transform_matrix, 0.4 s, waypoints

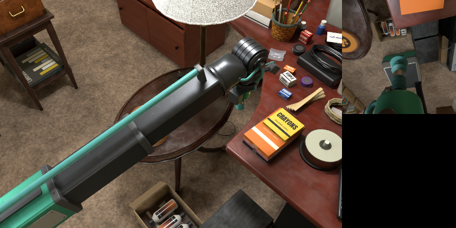R 863 -145 962, 0 0 -100, 0 -100 0, 40. Camera 380 -457 1675, 37 48 -80, 74 -67 -6
matrix: 1.000 0.000 -0.002 0.863 0.000 -1.000 0.001 -0.145 -0.002 -0.001 -1.000 0.962; gripper: 0.040

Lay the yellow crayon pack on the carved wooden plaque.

matrix: 1.000 0.000 0.000 0.981 0.000 -1.000 0.000 -0.208 0.000 0.000 -1.000 0.895
